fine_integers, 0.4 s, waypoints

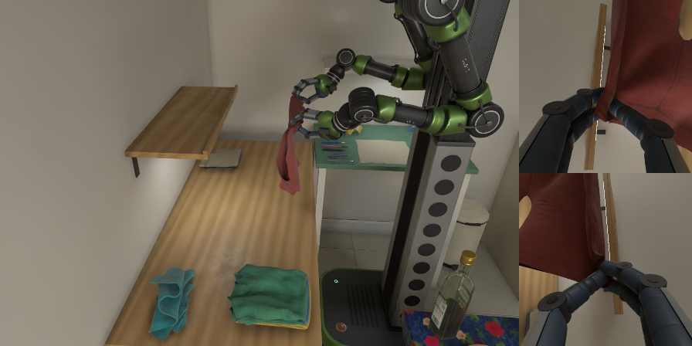R 382 -140 416, 86 49 -15, 17 0 98, 0, tips 0 -6 145, 12 3 146, -12 5 146. L 384 131 415, 85 -51 -16, -18 1 -98, 0, tips 0 8 146, 12 -5 147, -12 -4 148. Base. Camera 395 1255 891, 8 -86 -51, -100 -9 -1
38244,-13998,41603,10833,16974,15300,0,0,-572,14474,1152,314,14645,-1152,461,14613,38417,13067,41550,-10766,17168,-15373,0,0,805,14600,1151,-546,14725,-1152,-413,14786,0,0,0

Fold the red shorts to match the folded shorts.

37800,-13957,41557,10763,16963,15296,0,0,1720,13119,1151,-1561,13602,-1151,-1300,13638,37889,13075,41534,-10756,17082,-15466,0,0,-1868,13006,1152,1564,13603,-1152,1879,13542,0,6,1
